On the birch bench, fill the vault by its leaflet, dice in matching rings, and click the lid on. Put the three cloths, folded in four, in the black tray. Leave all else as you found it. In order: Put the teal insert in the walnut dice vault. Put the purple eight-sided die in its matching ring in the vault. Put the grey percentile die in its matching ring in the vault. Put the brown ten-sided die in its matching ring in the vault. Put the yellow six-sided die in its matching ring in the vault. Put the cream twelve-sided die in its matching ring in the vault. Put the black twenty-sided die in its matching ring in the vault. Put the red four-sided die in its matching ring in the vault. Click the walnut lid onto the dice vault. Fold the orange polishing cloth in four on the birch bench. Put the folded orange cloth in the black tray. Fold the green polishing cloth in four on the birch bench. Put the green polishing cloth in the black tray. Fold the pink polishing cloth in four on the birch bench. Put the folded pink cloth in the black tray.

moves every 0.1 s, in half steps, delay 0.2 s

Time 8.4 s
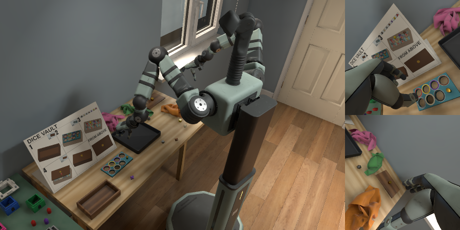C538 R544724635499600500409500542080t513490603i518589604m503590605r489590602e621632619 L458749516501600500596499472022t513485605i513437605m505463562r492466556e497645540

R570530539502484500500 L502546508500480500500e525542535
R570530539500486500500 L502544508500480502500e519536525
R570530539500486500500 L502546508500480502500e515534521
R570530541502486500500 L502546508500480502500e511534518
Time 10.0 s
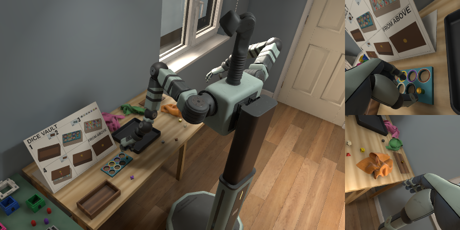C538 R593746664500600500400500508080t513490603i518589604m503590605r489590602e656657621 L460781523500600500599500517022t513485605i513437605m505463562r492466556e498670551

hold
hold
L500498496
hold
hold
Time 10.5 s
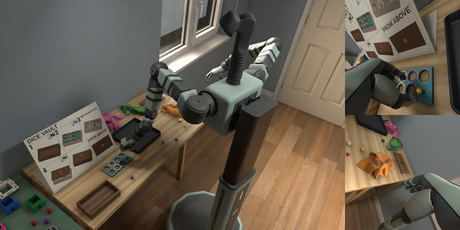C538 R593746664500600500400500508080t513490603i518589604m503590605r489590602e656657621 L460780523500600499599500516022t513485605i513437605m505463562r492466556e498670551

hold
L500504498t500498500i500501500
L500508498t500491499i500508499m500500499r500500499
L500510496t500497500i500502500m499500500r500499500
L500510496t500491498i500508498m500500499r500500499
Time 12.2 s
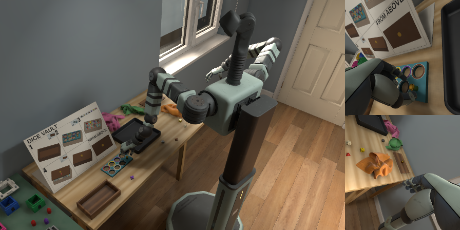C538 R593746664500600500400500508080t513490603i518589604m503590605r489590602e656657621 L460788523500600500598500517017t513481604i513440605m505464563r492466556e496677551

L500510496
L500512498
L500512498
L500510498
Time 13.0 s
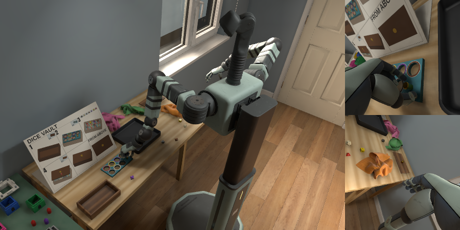C538 R593746664500600500400500508080t513490603i518589604m503590605r489590602e656657621 L460793523500600500598500517017t513481604i513440605m505464563r492466556e496682550

hold
Lt500498500i500501500
Lt500496500i500504500
hold
Lt500496500i500504500
Li500504500
Lt500497500i500504500
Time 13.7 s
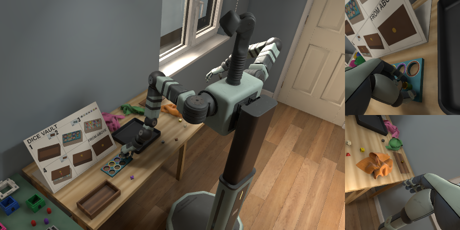C538 R593746664500600500400500508080t513490603i518589604m503590605r489590602e656657621 L460793523500600500598500517012t513478604i513443605m505464563r492466556e496682550

Lt500497500i500504500
Li500504500
Lt500497500i500504500
Lt499497500i500504500
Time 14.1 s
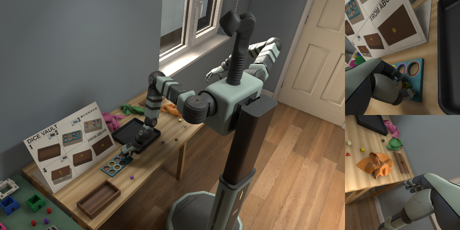C538 R593746664500600500400500508080t513490603i518589604m503590605r489590602e656657621 L460793523500600500598500517006t513474604i513448605m505464563r492466556e496682550

Lt499497500i500505500
Lt500499500i500501500
Lt501493498i502508497m500500499r500500498
Lt502486495i503514494m500500497
Lt502482493i503518492r500500497
Lm500500497
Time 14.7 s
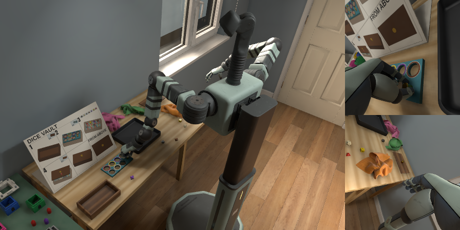C538 R593746664500600500400500508080t513490603i518589604m503590605r489590602e656657621 L460793523500600500598500517001t513472604i514452605m505463562r492466555e496682550

Lt501485494i501514493m500500497r500500498
Lt502485494i501514493r500500498
Lt500505502i497494502m500500504r500500503
Lt501502502i498497502
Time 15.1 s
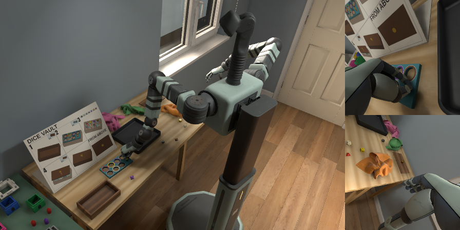C538 R593746664500600500400500508080t513490603i518589604m503590605r489590602e656657621 L460793523500600500598500517000t512465602i516459603m505463558r492466552e496682550

Lt501500502i499499502
Lt500504501i499497501
L500494498t500507500i499492500
L500486498t500508500i499491500
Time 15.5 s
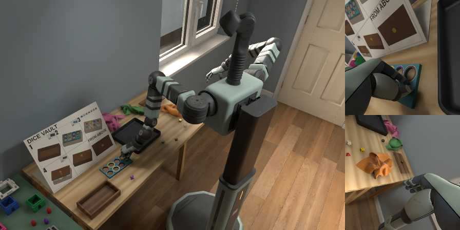C538 R593746664500600500400500508080t513490603i518589604m503590605r489590602e656657621 L460793523500600500598500517000t512467604i514455606m505463562r492466555e496682550

L500478496
L502474494
L502478492500504500500i500498500
L501486488500508500500
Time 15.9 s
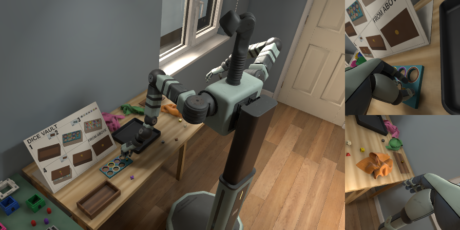C538 R593746664500600500400500508080t513490603i518589604m503590605r489590602e656657621 L460790523500600500598500517007t512475604i513447606m505463563r492466555e496679550

L501490484500510500500
L503492482500510500500
L503496484500508500500
L501498486500506500500
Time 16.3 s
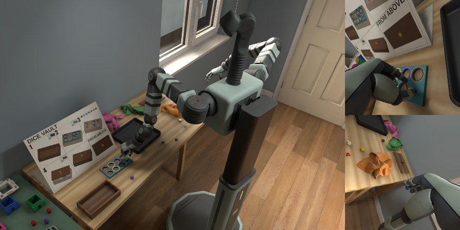C538 R593746664500600500400500508080t513490603i518589604m503590605r489590602e656657621 L461787521500600500599500512008t512475604i513446605m505463563r492466555e496677550

hold
hold
hold
Lt500501500i500499500
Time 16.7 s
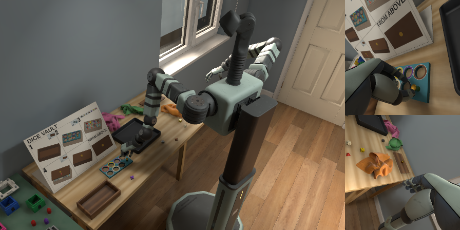C538 R593746664500600500400500508080t513490603i518589604m503590605r489590602e656657621 L461786519500600500600500508008t512475604i513446605m505463563r492466555e495677549

Lt500508502i500491502m500500508
Lt500519502i502479502m499492525
Lt500529500i505472500m498468539
Lt501527497i505476497m500451532
Li505485497m501462517
Lt500508498m502478502
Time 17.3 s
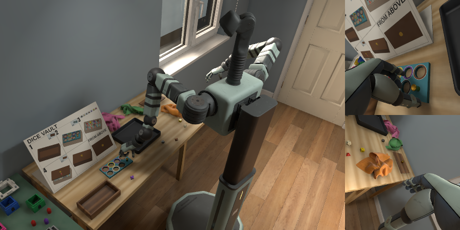C538 R593746664500600500400500508080t513490603i518589604m503590605r489590602e656657621 L461786519500600500600500508052t512498606i516421607m504446598r492466555e495677549

Lm501489499
hold
Lt500497501i500503501m500504500
L502504498t500493501i500507500m500511500
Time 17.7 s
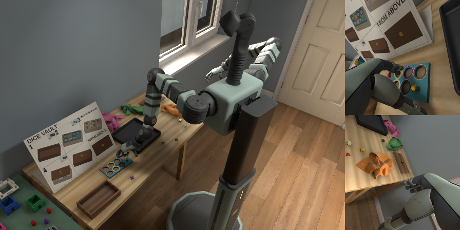C538 R593746664500600500400500508080t513490603i518589604m503590605r489590602e656657621 L461786519500600500600500508081t513510603i520412605m505413605r492466555e495677549

L502508498t500490501i500510500m500512500
L500510498t500489500i500510499m500511500
L500510498t500490500i500509500m500510500
L502512496t500490500i500510500m500511500
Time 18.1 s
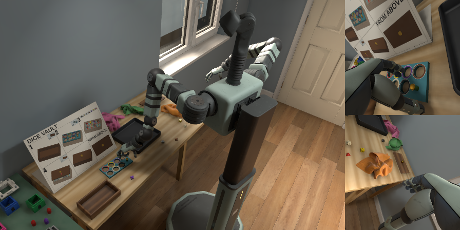C538 R593746664500600500400500508080t513490603i518589604m503590605r489590602e656657621 L461787519500600500600500508067t513502605i520422605m505423605r492466555e495678549

L502512496t500489500i500511500m500511500
L500510498t500488500i500511500m500505500
L500510498t500491500i500505500m500505500
L500512498t500497500i500504500
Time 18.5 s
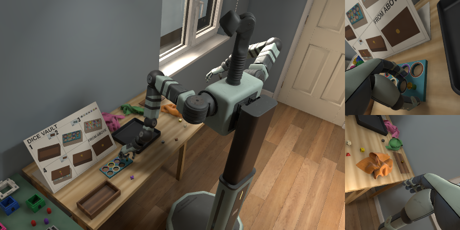C538 R593746664500600500400500508080t513490603i518589604m503590605r489590602e656657621 L461790519500600500600500508041t513489605i520434605m505436605r492466555e494680549

L500512498i501500500m500501500
L500510498t500494499i500504500m500503499r500500499
L500508498t500499500i500501500m500501500r501500500
Lt500494499i500503500m500503500r500500499
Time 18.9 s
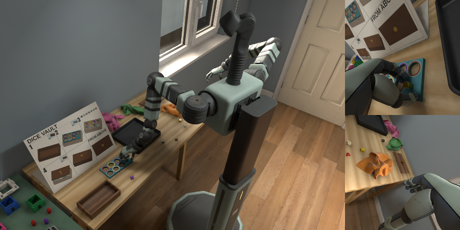C538 R593746664500600500400500508080t513490603i518589604m503590605r489590602e656657621 L461792519500600500600500508032t513484605i520439605m505439605r492466555e494683549

Lt500501500i500499500m500500501r500500501
Lm500499500
Li500499500
Lm500501500
Lt500497500i500504500m500505500
Lt500496500i500505500
Lt500496500i500505500m500505500
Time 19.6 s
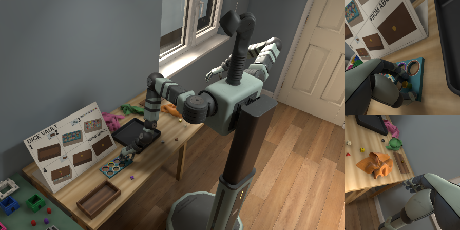C538 R593746664500600500400500508080t513490603i518589604m503590605r489590602e656657621 L461793519500600500600500508029t513481604i520440605m505440605r492466556e494684549

Lt500496500i500505500m500505500
Lt500496500i500505500m500505500
Li500505500m500505500
Lt500497500i500505500m500505500
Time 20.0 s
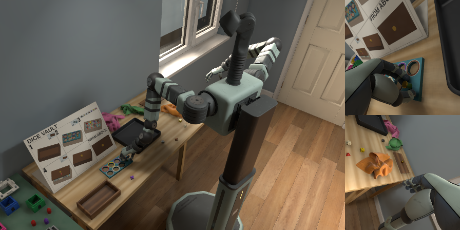C538 R593746664500600500400500508080t513490603i518589604m503590605r489590602e656657621 L461793519500600500600500508018t513477604i520446605m505446605r492466556e494684549

Lt500496500i500505500m500505500
Lt500496500i500505500m500506500
Lt500496500i500506500m500501500
Lt500498500i500502500m500502499
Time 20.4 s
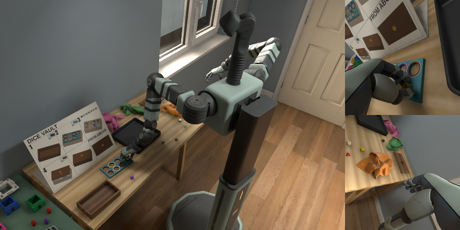C538 R593746664500600500400500508080t513490603i518589604m503590605r489590602e656657621 L461793519500600500600500508009t513473604i520452606m505452606r492466556e494684549

Lt501490497i499504498m499506497r500500498
Lt502482493i498507496m499510495
Lt501484494m499508496r500500497
Lt501484494i498507497m500509495
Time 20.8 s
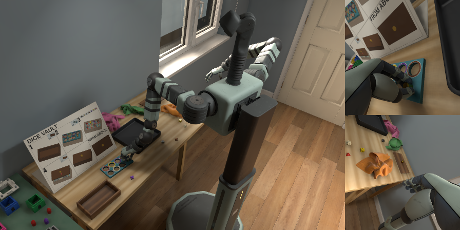C538 R593746664500600500400500508080t513490603i518589604m503590605r489590602e656657621 L461793519500600500600500508005t513472605i520455606m505453606r492466556e494684549

Li498508497r500500498
Lr500500498
Lr500500498
hold
L500498498r500500498
L500494498
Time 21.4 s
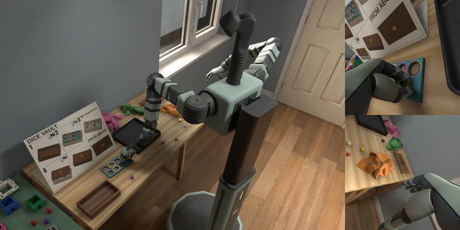C538 R593746664500600500400500508080t513490603i518589604m503590605r489590602e656657621 L461793519500600500600500508003t513470604i521455605m506454606r492466551e494684549

L500488498
L500484498r500499498
L500482498
L500480496
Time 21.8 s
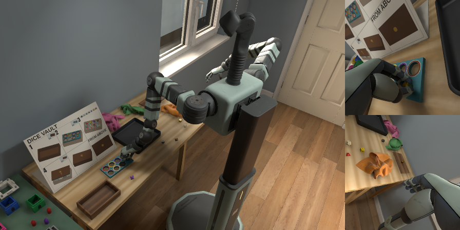C538 R593746664500600500400500508080t513490603i518589604m503590605r489590602e656657621 L461791519500600500600500508003t513470604i521455605m506454606r492466549e494683549

L500482496
L500482498t501484494m499510495r500499499
L502482498t501482493i497510496m499511495
L500482498t501480492m499512494
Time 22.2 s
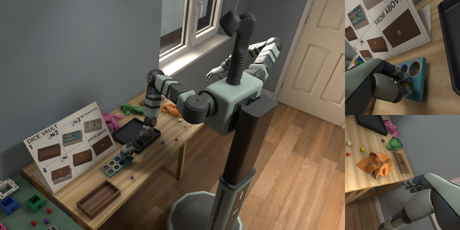C538 R593746664500600500400500508080t513490603i518589604m503590605r489590602e656657621 L461788519500600500600500508003t513470604i521455605m506454606r492465548e494679549

L500482498t502479491i497511495m498513493
L500482496
L500480496m497514492
L500480496
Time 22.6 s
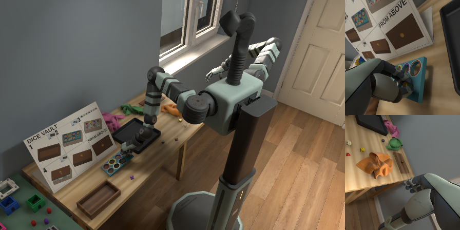C538 R593746664500600500400500508080t513490603i518589604m503590605r489590602e656657621 L461784519500600500600500508002t513469604i521456605m505453606r492464547e495675549

L500484498
L500488498
hold
hold
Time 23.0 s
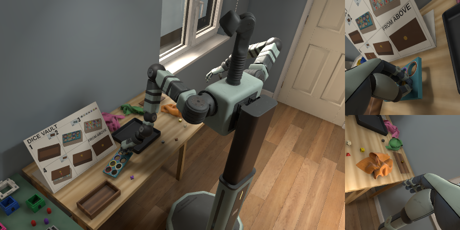C538 R593746664500600500400500508080t513490603i518589604m503590605r489590602e656657621 L461780519500600500600500508000t514466603i521458604m504453606r492464547e495671549

hold
L500500498
L500504498
L500506498e506510506
L500508498
L500510498
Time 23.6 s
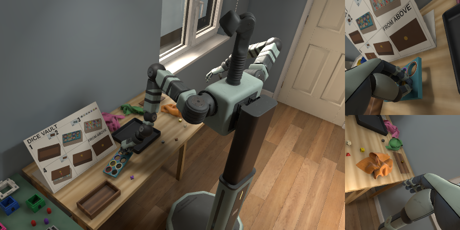C538 R593746664500600500400500508080t513490603i518589604m503590605r489590602e656657621 L461781519500600500600500508000t514466603i521458604m504453607r492464547e495671549

L500512498
L500510496
L500510496
L500510498
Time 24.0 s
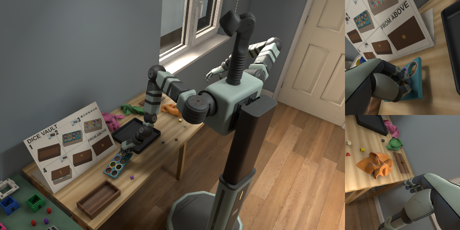C538 R593746664500600500400500508080t513490603i518589604m503590605r489590602e656657621 L461783519500600500600500508000t514466603i521458604m504453606r492464547e495674550

L502512498
L500512498
L500512498
L500510498
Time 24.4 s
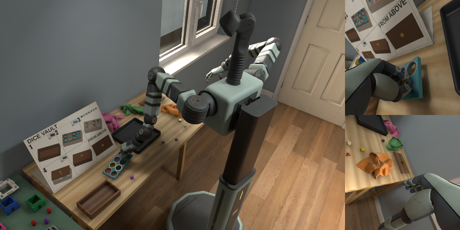C538 R593746664500600500400500508080t513490603i518589604m503590605r489590602e656657621 L461785519500600500600500508000t514466603i521458604m504453606r492464547e495676550

L500510498
L500510498
L502512496
L500512496
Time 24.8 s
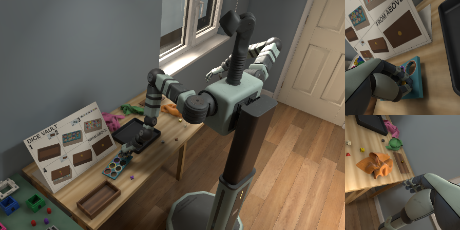C538 R593746664500600500400500508080t513490603i518589604m503590605r489590602e656657621 L461788519500600500600500508000t515466603i521457604m504453606r492464547e495679550

L500512498t500487494i497506497m500511494
L500510498t500489496i497505498m500510495
L500510498
L500508498i497506498m501510495
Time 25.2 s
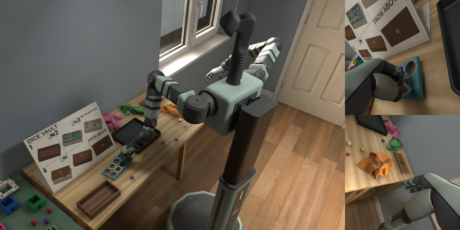C538 R593746664500600500400500508080t513490603i518589604m503590605r489590602e656657621 L461790519500600500600500508000t515466603i521457604m504453606r492464547e495681549

L500506498i497507497
L500504498
hold
Lt500488495i497508497m501511495
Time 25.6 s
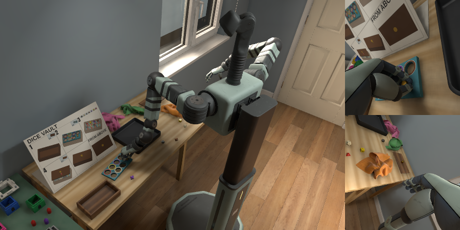C538 R593746664500600500400500508080t513490603i518589604m503590605r489590602e656657621 L461792519500600500600500508000t515466603i521456605m504453606r492464547e495683549

Lt500486494i496509496m501512494
Lt500485493i496510496
Lt499492497i498505498m500507496r500500502
Lt497505500i499496499m500496498r500502505
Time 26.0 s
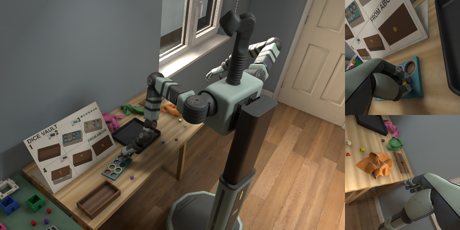C538 R593746664500600500400500508080t513490603i518589604m503590605r489590602e656657621 L461792519500600499600500508000t515465603i521455605m504453606r492464547e495683549

Lt496514501i499489499m500488499r500502507
Lt496515501i499488500m501487500r500501505
Li498491499m501490500r500500504
Li498495499m501494499
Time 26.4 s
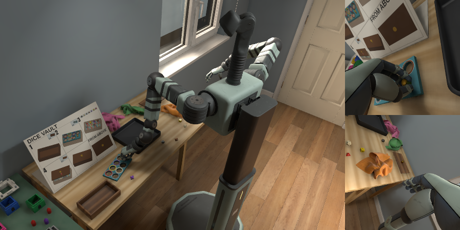C538 R593746664500600500400500508080t513490603i518589604m503590605r489590602e656657621 L461792519500600500600500508009t514470603i522448605m504449605r492466552e494683549

Lt500501500i497498499m502496499
Li496500500m502498500
Li496502500m502500500
Li496504500m502501500
